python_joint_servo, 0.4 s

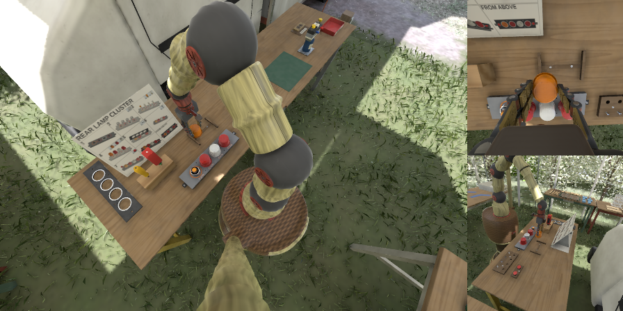R joints -4 6 35 101 0 38 -9, 527 33 146, 0 -1 -100, 23 -97 1, 56. Torso joints 270. Base. Camera 24 157 897, 31 -24 -92, -60 -80 0
arm.servo_j([-0.067, 0.111, 0.604, 1.757, -0.009, 0.662, -0.158])
arm.gripper.move(0.056)
torso.move(0.270)
base.move(0.000, 0.000, 0.000)

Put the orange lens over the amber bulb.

arm.servo_j([-0.233, -0.038, 0.646, 1.935, -0.002, 0.599, 0.003])
arm.gripper.move(0.052)
